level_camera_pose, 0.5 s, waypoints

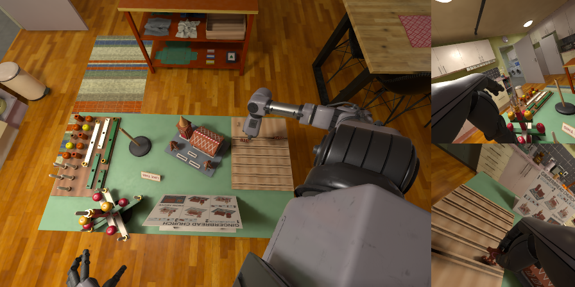R 190 846 390, 3 97 22, -23 22 -95, 2, tips 15 38 124, 21 55 126, 5 55 125, -12 42 57, -27 39 53. L -324 607 -136, -28 82 50, 79 49 -37, 96, tips 15 12 123, 26 -105 124, 5 -106 125, -16 -106 122, -40 -102 103. Base. Head -59 69. Camera 1001, 0 93 36, 100 0 0
R547711348503597522477522405002t500500500i500500500m500500500r500500500l500500500 L419652216472582550579549463096t500500500i500500500m500500500r500500500l500500500 B500500500 E500500

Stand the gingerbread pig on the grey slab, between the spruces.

R518700337506598517472518406000t501511497i499493497m500495498r500501499l500501499
